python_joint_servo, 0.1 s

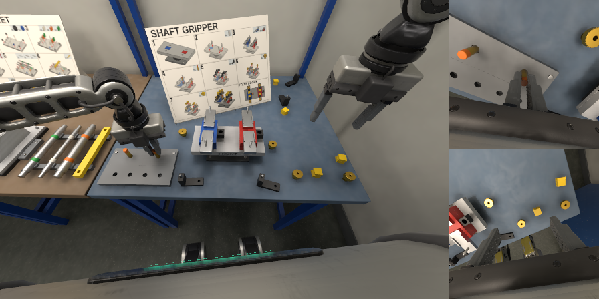R joints 103 72 -88 124 101 -99 -106, 345 -285 186, 0 0 -100, -36 -93 0, 82. L joints 83 48 -94 112 -98 83 -107, 401 178 47, 0 0 -100, 14 -99 0, 11. Torso joints 386. Base. Head -6 54. Camera 112 -7 429, 58 -6 -81, -10 -100 0
right.servo_j([1.795, 1.257, -1.542, 2.167, 1.762, -1.731, -1.850])
right.gripper.move(0.082)
left.servo_j([1.447, 0.834, -1.639, 1.959, -1.707, 1.452, -1.867])
left.gripper.move(0.011)
torso.move(0.386)
base.move(0.000, 0.000, 0.000)
head.move(-0.100, 0.949)

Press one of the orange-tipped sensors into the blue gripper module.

left.gripper.move(0.000)
head.move(-0.100, 0.946)
